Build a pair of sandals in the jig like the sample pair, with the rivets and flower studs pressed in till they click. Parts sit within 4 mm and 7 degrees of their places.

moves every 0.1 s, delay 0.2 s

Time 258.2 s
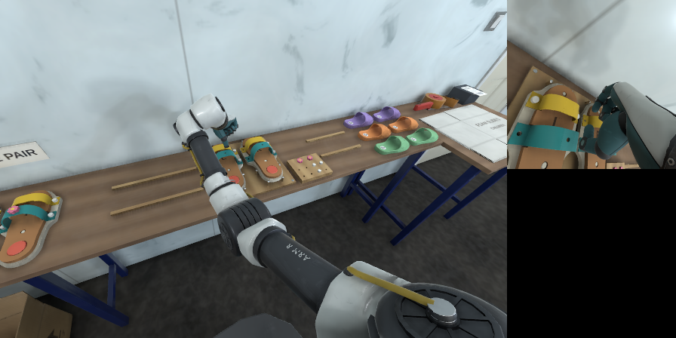C545 R491620403532595502500498600013t518527606i518567608m506544574r490540566l479539560e502601307 E470540

R556502493498519495500
R557502493497519495500
R557502493497519495500
R557502494497519495500
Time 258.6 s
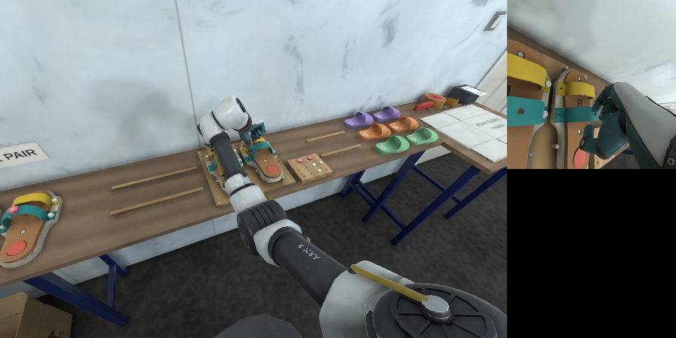C545 R515622400537592489527501596013t518527606i518567608m506544574r490540566l479539560e512604310 E470540

R557503494497519495500
R556502494497519495500
R557502493497519495500
R556502493498518495500
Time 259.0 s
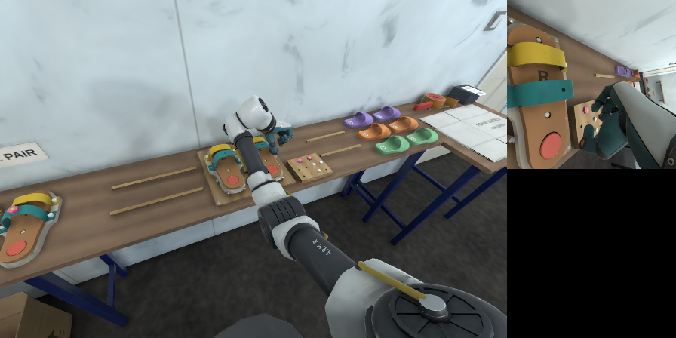C545 R539623397538589474552502585013t518527606i518567608m506544574r490540566l479539560e524604314 E470540

R558502493498519495500
R553505494497518495500
R546510495497517495500
R535517495498514496500
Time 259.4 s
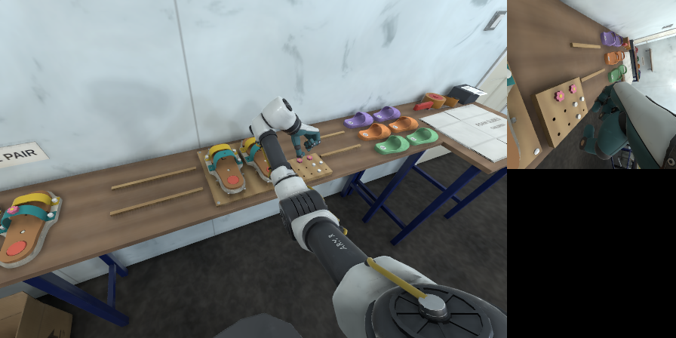C545 R559625395536586463571501571013t518527606i518567608m506544574r490540566l479539560e534601317 E470540

R522522496
R511523497
R506523498
R502517498
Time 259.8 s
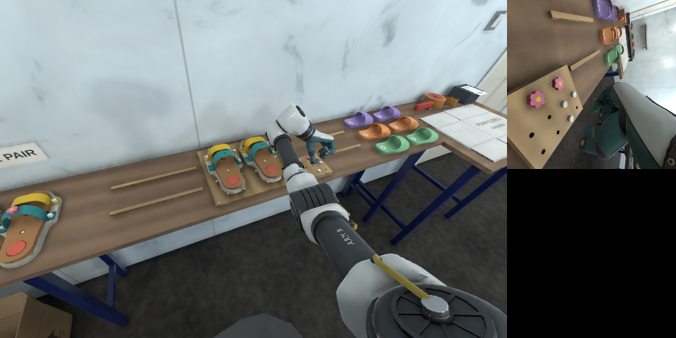C545 R570634393533584457579500561013t518527606i518567608m506544574r490540566l479539560e538600318 E470540

hold
hold
hold
hold
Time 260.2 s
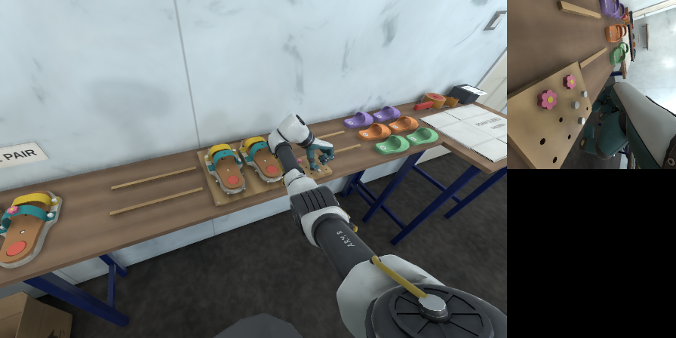C545 R571639393534584457579500562013t518527606i518567608m506544574r490540566l479539560e538601318 E470540

R500504497
R500510497
R500512497
R500509497
R500505497
